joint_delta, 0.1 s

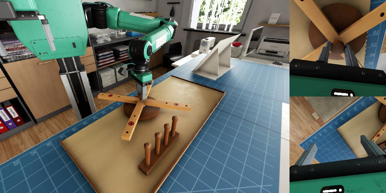R joints 105 23 -86 104 -74 97 -98, 496 -43 343, 0 0 -100, 0 100 0, 110. L joints 69 61 -80 113 -102 86 -32, 507 305 99, 0 1 -100, -99 -12 0, 34. Torso joints 768. Base. Camera 1002 101 440, -76 34 -55, 41 91 0

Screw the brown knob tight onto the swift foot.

R499499500499499500499500 L510501484496506492203495 B500500500
